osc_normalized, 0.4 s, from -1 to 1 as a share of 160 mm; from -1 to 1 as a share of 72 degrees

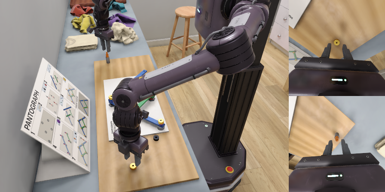R 556 -343 885, 0 0 -100, 65 -76 0, 29. L 513 416 846, 0 0 -100, -68 74 0, 37. Base. Camera 540 924 1541, -12 -77 -63, -98 18 -3

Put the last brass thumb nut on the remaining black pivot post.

[0.000, 0.000, 0.000, 0.000, 0.000, 0.000, 0.48, 0.006, 0.015, -0.159, 0.000, 0.000, 0.000, 0.32, 0.000, 0.000, 0.000]
